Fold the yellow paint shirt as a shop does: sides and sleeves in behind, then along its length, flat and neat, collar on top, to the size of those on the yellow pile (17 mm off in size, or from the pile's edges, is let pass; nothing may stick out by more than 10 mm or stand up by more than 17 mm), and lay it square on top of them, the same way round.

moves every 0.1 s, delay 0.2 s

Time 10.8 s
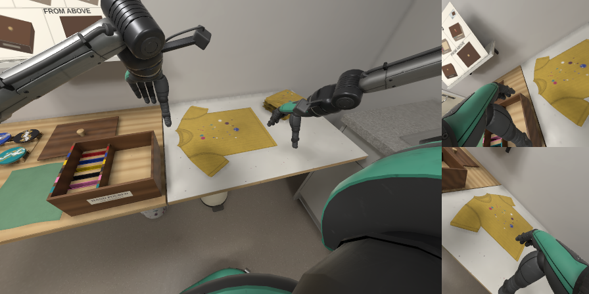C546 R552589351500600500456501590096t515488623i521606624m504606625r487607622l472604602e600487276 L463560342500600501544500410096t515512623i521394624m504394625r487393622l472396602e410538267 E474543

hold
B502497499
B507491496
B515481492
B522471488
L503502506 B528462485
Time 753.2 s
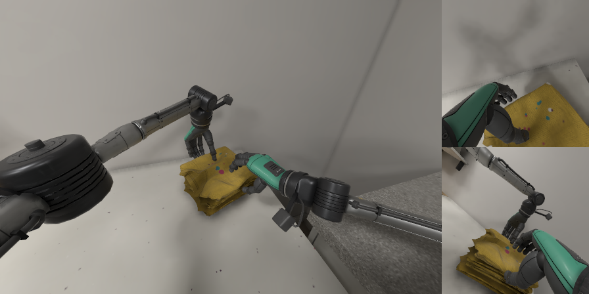C532 R513583337458578546452438562050t515515624i521580625m504579625r488580621l472582610e618555256 L488586374526594478558466426072t515497625i521410626m504409625r487409621l473410609e444540293 E498522

L504500495e496498499
L504500495
L503499495
L503499495
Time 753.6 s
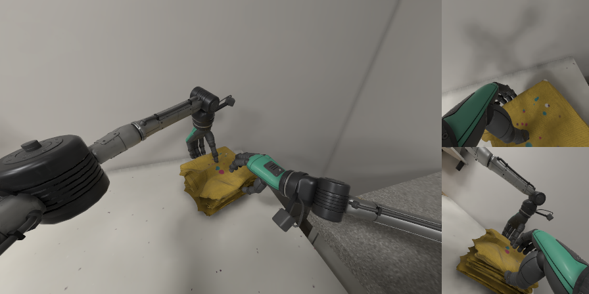C532 R513583337458578546452438562050t515515624i521580625m504579625r488580621l472582610e618555256 L490587372526594478558466426072t515497625i521410626m504409625r487409621l473410609e442540293 E498522

L503499495
L504499495
L503499496
L502499498
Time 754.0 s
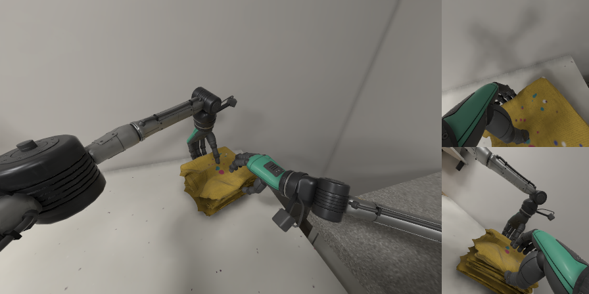C532 R513583337458578546452438562050t515515624i521580625m504579625r488580621l472582610e618555256 L491586370526594478558466426073t515497625i521409626m504409625r487409621l473410609e441540293 E498522

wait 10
L500500499
hold
hold
hold
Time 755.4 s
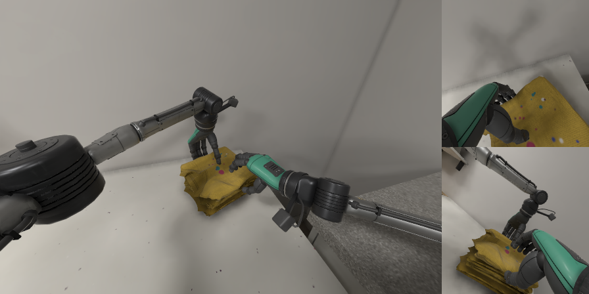C532 R513583337458578546452438562050t515515624i521580625m504579625r488580621l472582610e618555256 L491586369526594478558466426073t515497625i521409626m504409625r487409621l473410609e441540293 E498522

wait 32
L499499501500501499500
L498499502
L496499503
L495498505
L494498507
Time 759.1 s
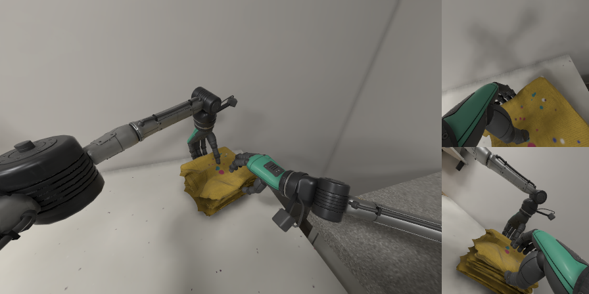C532 R513583337458578546452438562050t515515624i521580625m504579625r488580621l472582610e618555256 L491586370527594477557465426073t515497625i521409626m504409625r487409621l473410609e441540293 E498522

L494497508
L494495508
L494493507
L495489506
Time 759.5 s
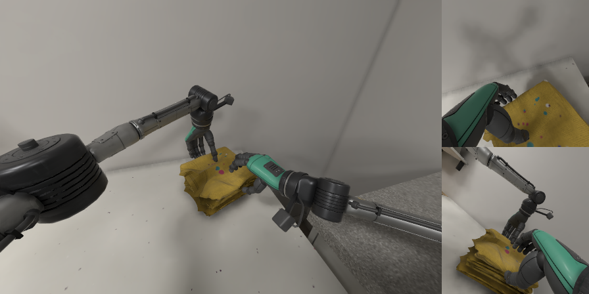C532 R513583337458578546452438562050t515515624i521580625m504579625r488580621l472582610e618555256 L488585373527593477557465426073t515497625i521409626m504409625r487409621l473410609e443539293 E498522

L497485504
L499481502
L499479500
L496483497
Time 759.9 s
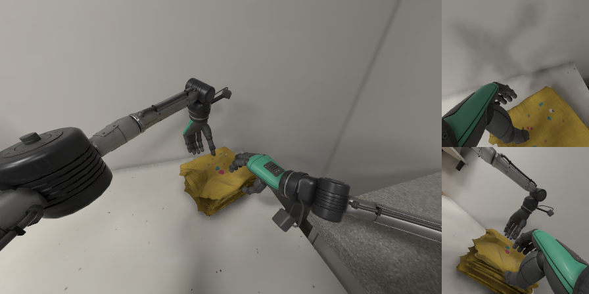C532 R513583337458578546452438562050t515515624i521580625m504579625r488580621l472582610e618555256 L487580375527593477557465426073t515497625i521409626m504409625r487409621l473410609e445536293 E498522

L493489494501501500500t500501500i500499500l500498499
L489491491501502499500t500496500i500501500m500501500
L487491490t500499500
L485489488500502499500t500498500i500501500
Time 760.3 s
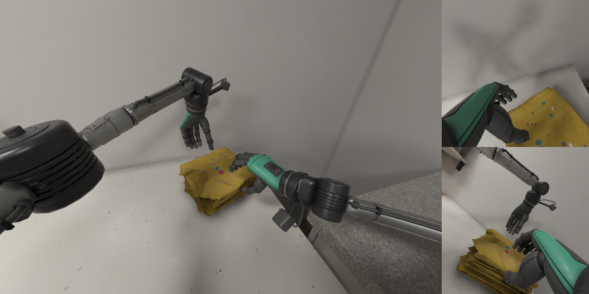C532 R513583337458578546452438562050t515515624i521580625m504579625r488580621l472582610e618555256 L484574372527594478556466424071t515495625i521410626m504410625r487409621l474411609e440535293 E498522

L485488487500503499500t500501500r500501500l499497499e472496496
L484487487500503498500t500498500m500501500
L484488487500503498500t500501500i500501500
L485489488t500498500
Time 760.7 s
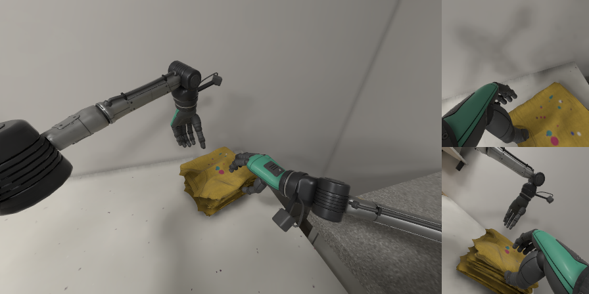C532 R513583337458578546452438562050t515515624i521580625m504579625r488580621l472582610e618555256 L478569368528593478553466423070t515495625i521410626m504410625r487410621l473411609e428534291 E498522

L486490489500502499500t500501500r500501500
L489491490500502499500t500498500m500501500
L491493492500502499500t500493500i500503500m500502500
L495496495t500490500i500504500m500503500
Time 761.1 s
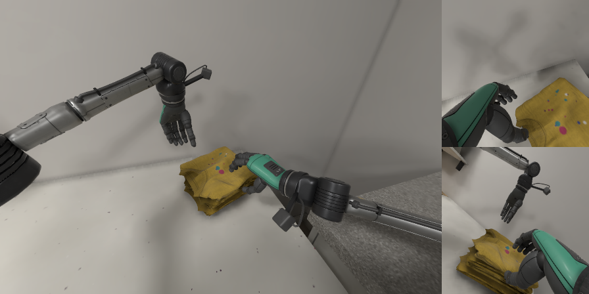C532 R513582337458578546452438562050t515515624i521580625m504579625r488580621l472582610e618555256 L473565364529593477550465421069t515495625i521411626m504411625r487410621l473411609e420534289 E498522

Lt500503500i500499500m500499500
Li500498500
hold
Rt500499500i500501500m500501500r500501500l500501500
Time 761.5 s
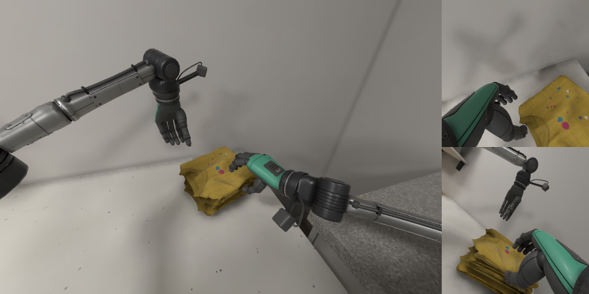C532 R513583337458578546452438562050t515515624i521580625m504579625r488580621l472582610e618555256 L471564362529593477549465421066t515493625i521412626m504412625r487411621l473410609e418534288 E498522

R498501500499500499500
R496502501498500498500
R496503502497500498500
R496504503497500498500
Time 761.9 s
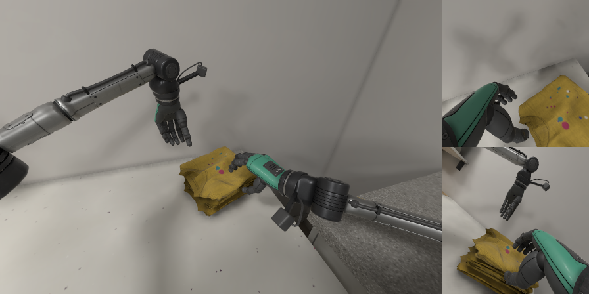C532 R512583337459579545451439562051t515514624i521580625m504580625r487581621l472583610e617555257 L471564362529593477549465421069t515495625i521412626m504411625r487411621l473410609e418534288 E498522

R497504503
R497504503498500498500
R497504502498500498500 L500499500
R497504502498499498500
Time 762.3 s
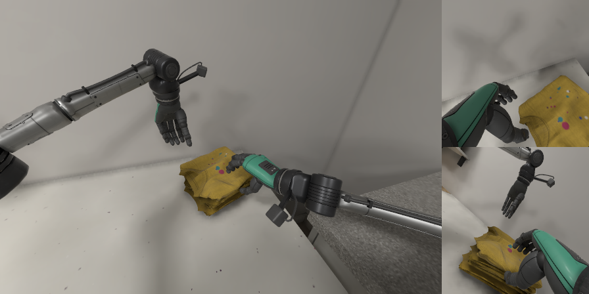C532 R511585338461582541449443565051t515514624i521580625m504580625r487581621l472583610e616554259 L471564362529593477549465421069t515495625i521412626m504411625r487411621l473410609e418534288 E498522

R497503503498500498500
R497502505497500498500
R496502504
R497501504499500499500
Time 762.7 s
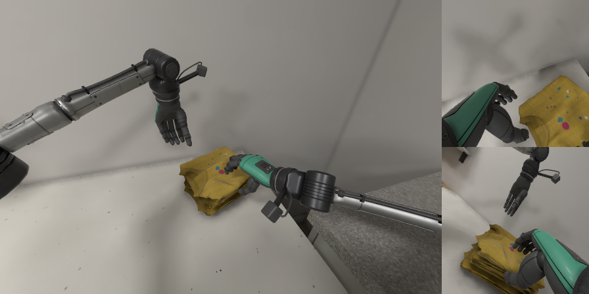C532 R510587339463584539448446566051t515514624i521580625m504580625r487581621l472583610e614554262 L471564363529593477549465421069t515495625i521412626m504411625r487411621l473410609e418534288 E498522

R497500505
R496499505
R496499504
R496500504e497498505
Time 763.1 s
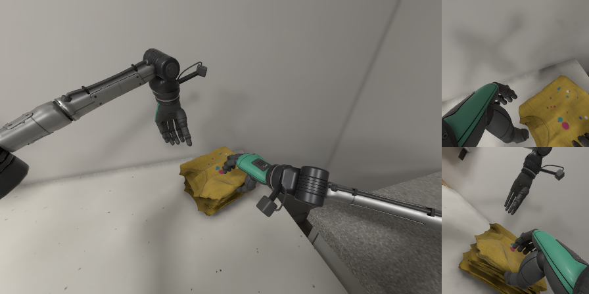C532 R508587341463585538447448567051t515514624i521580625m504580625r487581621l472583610e613554264 L471564363529593477549465421069t515495625i521412626m504411625r487411621l473410609e418534288 E498522

R496500505
R496500505
R496499505
R497499505
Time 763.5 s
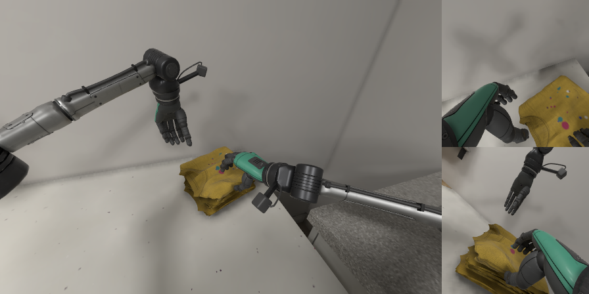C532 R507587344463585538447448567051t515514624i521580625m504580625r487581621l472583610e611553267 L471564363529593477549465421069t515495625i521412626m504411625r487411621l473410609e418534288 E498522

R497499504
R496500504
R496500504
R496500505
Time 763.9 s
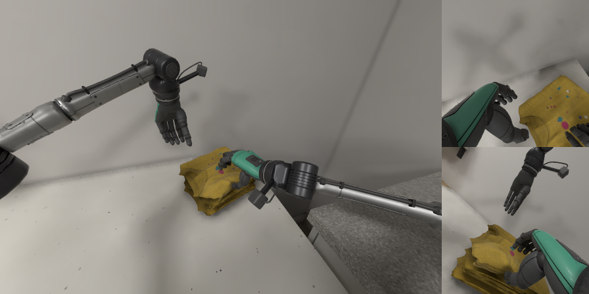C532 R505587345464585538447448567052t515514624i521580625m504580625r487581621l472583610e610554268 L471564363529593477549465421069t515495625i521412626m504411625r487411621l473410609e418534288 E498522

R497499504
Rt501500500
hold
hold
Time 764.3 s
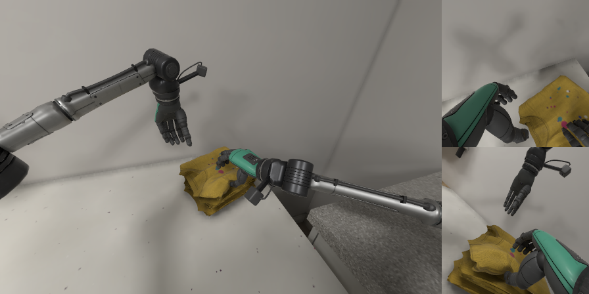C532 R504587347464585538447448567052t515513624i521580625m504580625r487581621l472583610e608554270 L471564363529593477549465421069t515495625i521412626m504411625r487411621l473410609e418534288 E498522

R501499499501500501500
R502497498502500502500
R503497496502500502500
R504497494502500502500
R506498492502500502500
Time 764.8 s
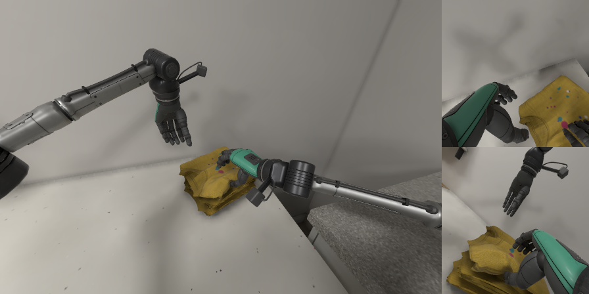C532 R505586346462583540448445566052t515513624i521580625m504580625r487581621l472583610e609555268 L471564363529593477549465421069t515495625i521412626m504411625r487411621l473410609e418534288 E498522

R507497491502500502500
R508498489502500501500
R508498489502500501500
R507497488502500501500
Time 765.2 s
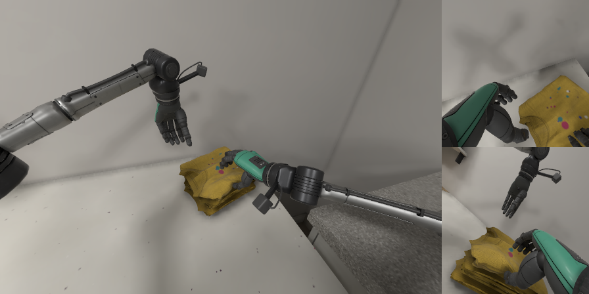C532 R508585342460581542450442564052t515514624i521580625m504580625r487581621l472583610e612556264 L471564363529593477549465421069t515495625i521412626m504411625r487411621l473410609e418534288 E498522

R506496487502500502500
R502496485502500502500
R496497483
R491496482501500501500
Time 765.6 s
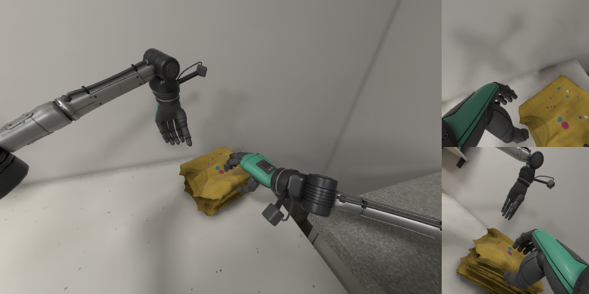C532 R510584337458579544451439563052t515514624i521580625m504580625r487581621l472583610e616556259 L471564363529593477549465421069t515495625i521412626m504411625r487411621l473410609e418534288 E498522

R487497482
R485499484500500499500
R486500488499500499500
R489502492
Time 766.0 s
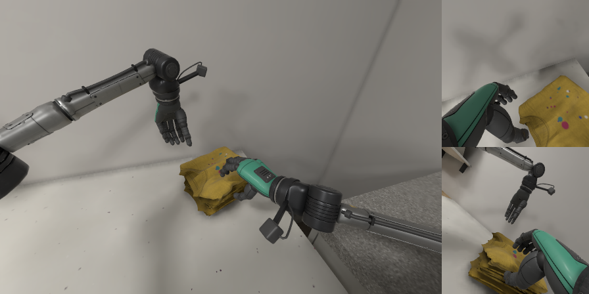C532 R505583330458579545451438562052t515514624i521580625m504580625r487581621l472583610e615559259 L471564363529593477549465421069t515495625i521412626m504411625r487411621l473410609e418534288 E498522

R492501495
Re498497504
hold
hold
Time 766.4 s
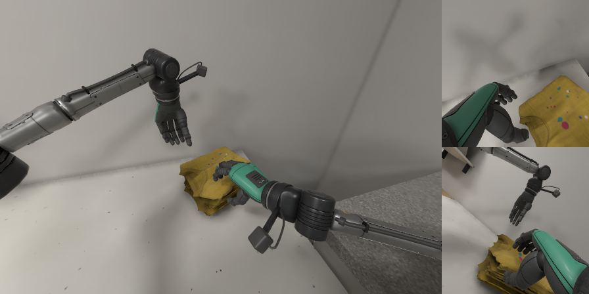C532 R502583328458579544451439563052t515514624i521580625m504580625r487581621l472583610e613560261 L471564363529593477549465421069t515495625i521412626m504411625r487411621l473410609e418534288 E498522

hold
R500500500499500499500
R499502501
R498503503499499499500
R497504503498499498500
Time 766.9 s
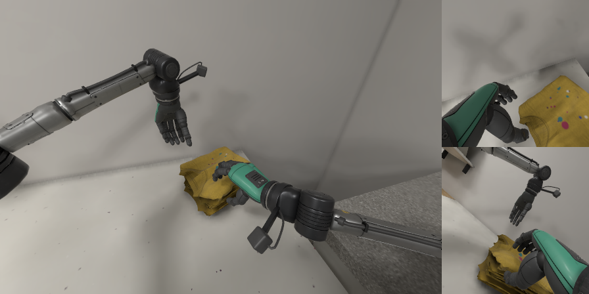C532 R502583328459580544451440563052t515514624i521580625m504580625r487581621l472583610e613559261 L471564363529593477549465421069t515495625i521412626m504411625r487411621l473410609e418534288 E498522

R497504503498500498500
R498504503498500498500
R498504503498500498500
R497503503498500498500
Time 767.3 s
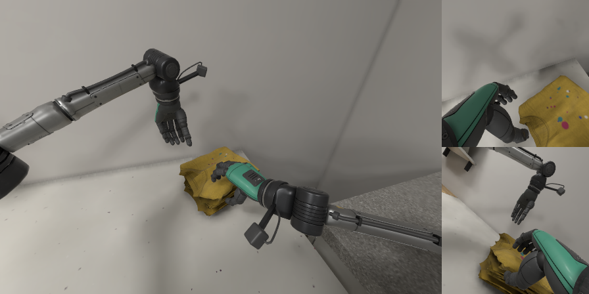C532 R501585329460582542449443564052t515514624i521580625m504580625r487581621l472583610e612559263 L471564363529593477549465421069t515495625i521412626m504411625r487411621l473410609e418534288 E498522

R496503504497500498500
R496502505497500498500
R496500505
R497500505
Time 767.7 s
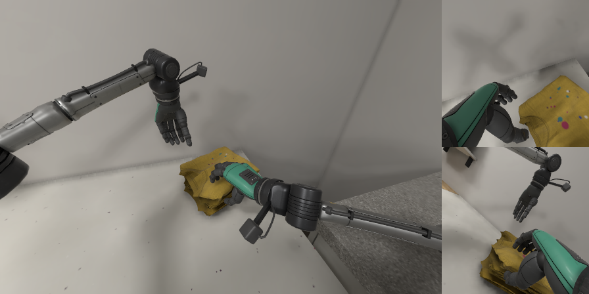C532 R500587331463584539447447566052t515514624i521580625m504580625r487581621l472583610e610558266 L471564363529593477549465421069t515495625i521412626m504411625r487411621l473410609e418534288 E498522

R497500504
R496499504
R496499504
R496499505
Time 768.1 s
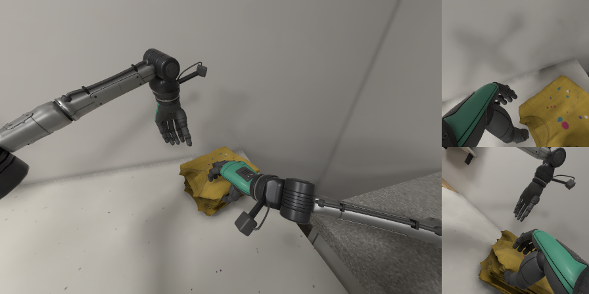C532 R498587333463585538447447567052t515514624i521580625m504580625r487581621l472583610e608558268 L471564363529593477549465421069t515495625i521412626m504411625r487411621l473410609e418534288 E498522

R496500505
R496499505
R496499504
R497499504
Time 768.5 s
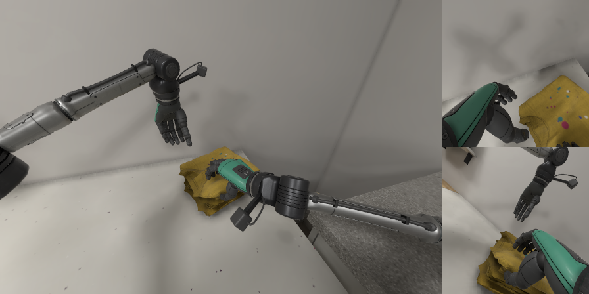C532 R496587335463585538447448567052t515514624i521580625m504580625r487581621l472583610e607559270 L471564363529593477549465421069t515495625i521412626m504411625r487411621l473410609e418534288 E498522

R496500504
R496500505
R496500505
R497500505
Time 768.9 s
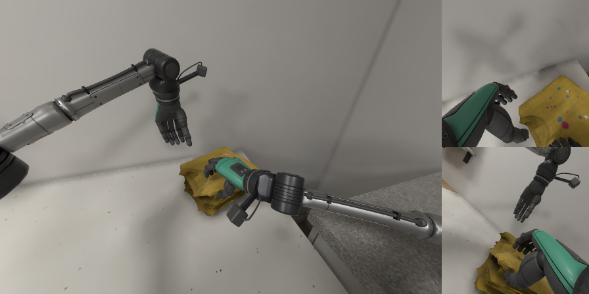C532 R495587337463585538447447567052t515513624i521580625m504580625r487581621l472583610e605559272 L471564363529593477549465421069t515495625i521412626m504411625r487411621l473410609e418534288 E498522

R496500504
R496499504
R497499503
R499499502
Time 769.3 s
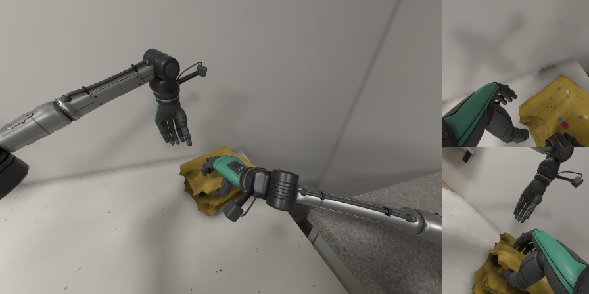C532 R493587339463585538447447567052t515513624i521580625m504580625r487581621l472583610e603560273 L471564363529593477549465421069t515495625i521412626m504411625r487411621l473410609e418534288 E498522

hold
hold
hold
hold
R500498499501500501500
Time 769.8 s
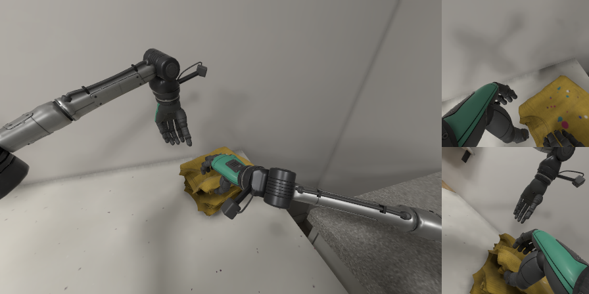C532 R493587340463585538447447567052t515513624i521580625m504580625r487581621l472583610e603559273 L471564363529593477549465421069t515495625i521412626m504411625r487411621l473410609e418534288 E498522

R500497498502501502500
R502496496503501502500
R504497495503500502500
R506497493504500503500
R506497491504500503500
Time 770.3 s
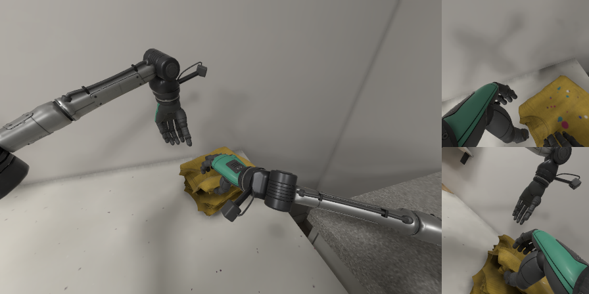C532 R493586339462583541449444565052t515513624i521580625m504580625r487581621l472583610e604561272 L471564363529593477549465421069t515495625i521412626m504411625r487411621l473410609e418534288 E498522

R507498491503500503500
R507498491502500502500
R508498490502500501500
R508498489502500501500
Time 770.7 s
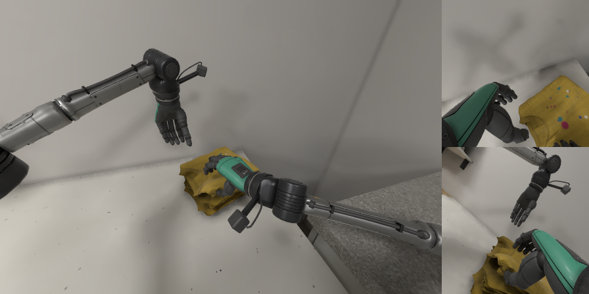C532 R496585336458579544451439563052t515513624i521580625m504580625r487581621l472583610e608563267 L471564363529593477549465421069t515495625i521412626m504411625r487411621l473410609e418534288 E498522

R509497488502500502500
R510496488502500502500t500499500i500501500m500501500r500501500l500501500
R509495490
R508495493
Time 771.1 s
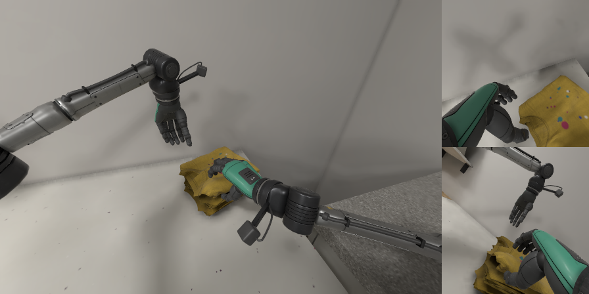C532 R499583331457577547453436561052t515513624i521580625m504580625r487581621l472583610e612563261 L471564363529593477549465421069t515495625i521412626m504411625r487411621l473410609e418534288 E498522

R509494494
R511494493499500499500
R513494493
R514493493
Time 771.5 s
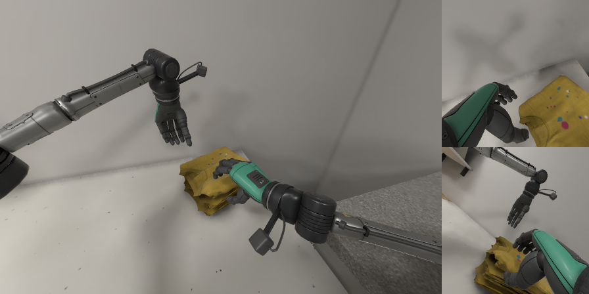C532 R504581328457577547453436561053t515513624i521581625m504581625r487582621l472584610e615560257 L471564363529593477549465421069t515495625i521412626m504411625r487411621l473410609e418534288 E498522

R515493494499500499500
R516493495
R517494496499500499500
R517494497499500498500
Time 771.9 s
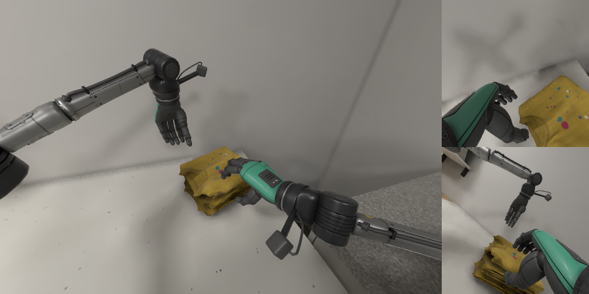C532 R510579325458578546452437561053t515513624i521581625m504581625r487582621l472584610e619555252 L471564363529593477549465421069t515495625i521412626m504411625r487411621l473410609e418534288 E498522

R517495498498500498500
R517496499
R517496500499500499500
R515496501499500498500
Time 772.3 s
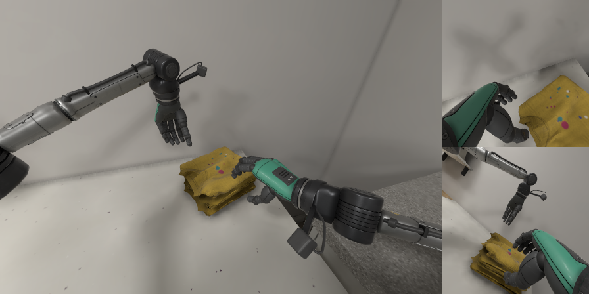C532 R516577324459580545451440563053t515513624i521581625m504581625r487582621l472584610e623549246 L471564363529593477549465421069t515495625i521412626m504411625r487411621l473410609e418534288 E498522

R513498501
R511498501
R507499501500501500500
hold
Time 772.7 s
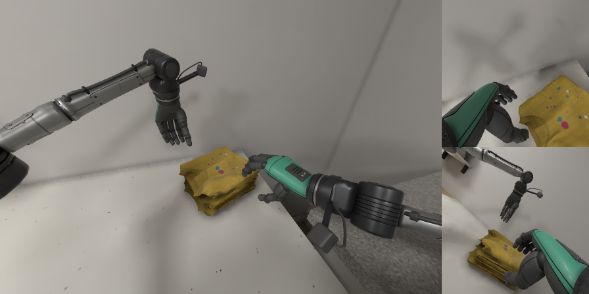C532 R522576324461581544450441563053t515513624i521581625m504581625r487582621l472584610e625546241 L471564363529593477549465421069t515495625i521412626m504411625r487411621l473410609e418534288 E498522

hold
hold
L500500498501501500500t500501500i500499500m500499500r500499500
L501500496502501501500
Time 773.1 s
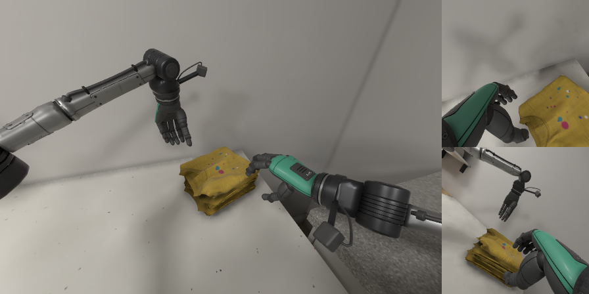C532 R523575325461581544450441564053t515513624i521581625m504581625r487582621l472584610e625546241 L471564363529593477549465421069t515495625i521412626m504411625r487411621l473410609e418534288 E498522

L501499495503501502500
L502499494504502503500
L502499493505502503500
L502500493505502503500
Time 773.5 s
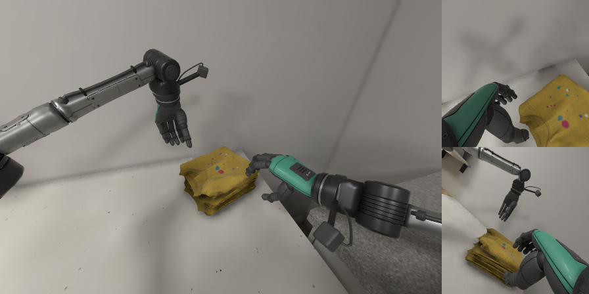C532 R523575325461581544450441564053t515513624i521581625m504581625r487582621l472584610e625546241 L472564361526595481548470418070t515496625i521411626m504410625r487410621l473410609e416534287 E498522

L502500492505502503500
L503499492505502504500
L503499492506502504500
L503499492506502504500
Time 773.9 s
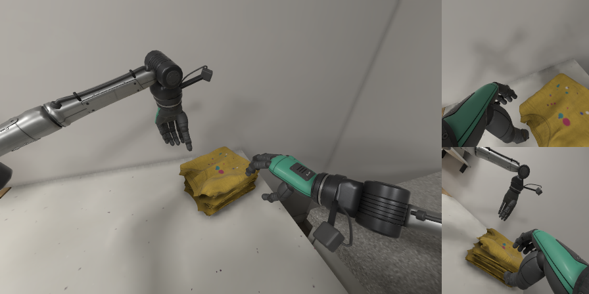C532 R523575325461581544450441564053t515513624i521581625m504581625r487582621l472584610e625546241 L472564358522597487548478415070t515496625i521411626m504410625r487410621l473410609e413534286 E498522

L503500492505503503500
L502499493505502503500
L502499493505502503500e495496497
L502499494504502503500
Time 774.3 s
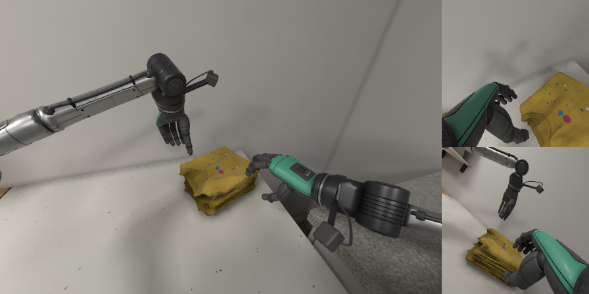C532 R523575325461581544450441564053t515513624i521581625m504581625r487582621l472584610e625546241 L473564355516598494546487412070t515496625i521411626m504410625r487410621l473410609e410534285 E498522

L502500495503502503500
L501500496503501502500
L500500497
hold
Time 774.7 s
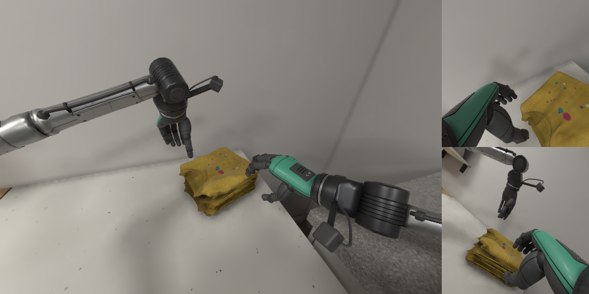C532 R523576325461581544450441564053t515513624i521581625m504581625r487582621l472584610e625546241 L474564354512599499544494410070t515496625i521411626m504410625r487410621l473410609e409534284 E498522

hold
hold
R498500500t500499500l500501500 L500500502499499500500r500501500
R496501501 L499502504498499499500t500495500i500502500m500502500r500503500l499500500
R494501502 L498503506497498499500t500497500m500503500
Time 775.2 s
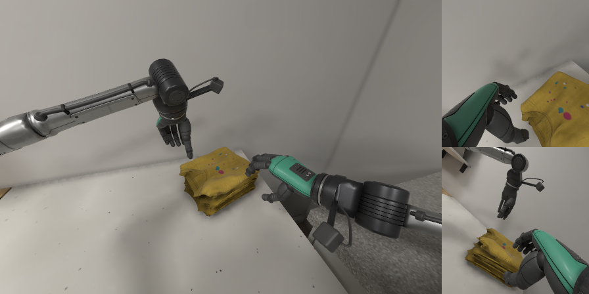C532 R523576325461581544450441564053t515513624i521581625m504581625r487582621l472584610e625546241 L474564354512599499544494411070t515496625i521411626m504410625r487410621l473410609e409534284 E498522

R493501502501500501500 L498504507497498499500i500501500m500501500r500504500l500502500
R492501502 L498504507497498499500i500501500m500502500l500499500
R491502502501500501500 L498504507496498498500i500500499m500501500r500504500l500502499
R490502502502500501500 L498505508496497498500t500495500i500502500m500502500r500502500
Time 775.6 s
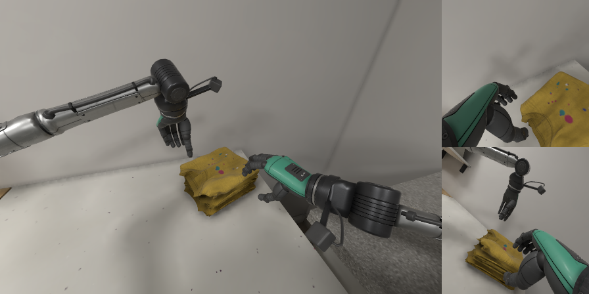C532 R520576326460580545451440563054t515512624i521581625m504581625r487582621l472585609e624548244 L473566356514599495547489412066t515493625i521412626m504412625r487414621l473414610e411534285 E498522

R489503503 L498506509496497498500t500497500i500503500m500505500r500503500l499500499
R488503503502500501500e496506511 L498506510496497498500t500497500i500506500l499501500
R488504503 L498506510495497497500t500497500m500505500r500504500l500504500
R488504503502500501500 L498507509495496497500i500505500m500504500
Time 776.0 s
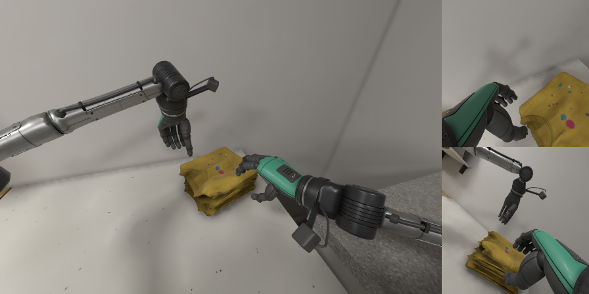C532 R515578327459578547452438561054t515512624i521581625m504581625r487582621l472585609e622551248 L472568360518598489550481415057t515489625i521418625m504418626r487418621l472416609e414535287 E498522

R488505502501499502500 L499507509496496498500t500497500i500505500m500505500r500504500l500504500
R488505502 L499507509496497498500t500497500
R488504503 L499507509496497498500t500496500i500504500m500504500r500504500l500503500
R487505503 L500508509496497498500t500496500
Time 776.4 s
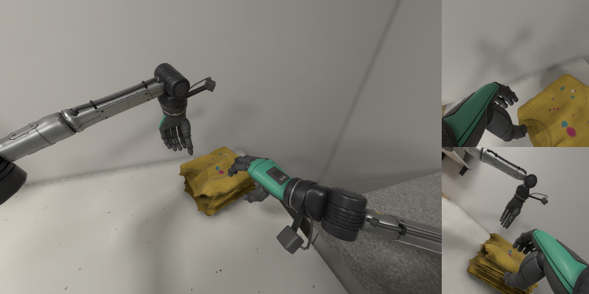C532 R511579328457577548452436560054t515512624i521581625m504581625r487582621l472585609e619555253 L472571363521596484553475419049t515486625i521423625m504422626r487422621l472420609e418536288 E498522

R487506503 L500508509496497498500i500501500
R488506502 L500507508496497498500t500493499i500504500m500503500
R489506502 L500506507496497498500t500498500i500501500m500501500
R490505501 L500506506497498499500
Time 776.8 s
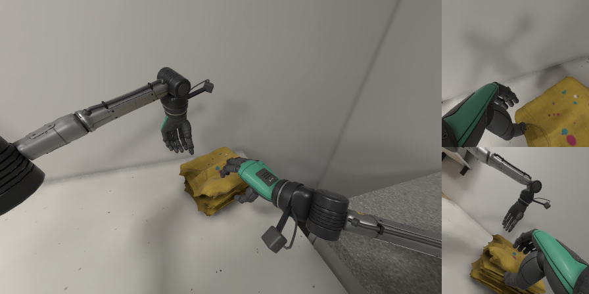C532 R506582329457577547452436560054t515512624i521581625m504581625r487582621l472585609e616559257 L472574367525594479555468423041t515481625i521426625m504426626r487425621l473422609e422537290 E498522

R491505501 L501506506497498499500t500502500i500498500m500499500
R492505501 L500505505498498499500
R493504501 L501504504498498499500
R496502501 L500502502
